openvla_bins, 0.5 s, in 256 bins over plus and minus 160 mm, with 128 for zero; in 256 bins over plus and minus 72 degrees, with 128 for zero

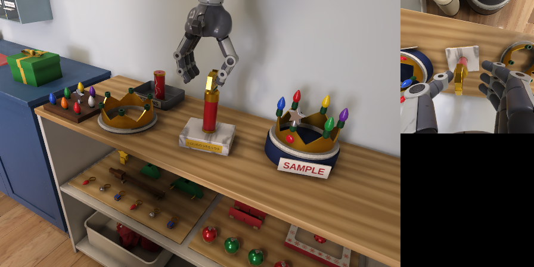R 14 -159 767, -6 85 53, -92 -26 30, 61, tips 0 -44 176, 30 40 178, 0 40 178, -30 40 178. Camera 1287, 6 -85 -53

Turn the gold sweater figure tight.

140 127 133 128 128 128 59 128 139 128 128 117 128 128 118 127 128 118 127
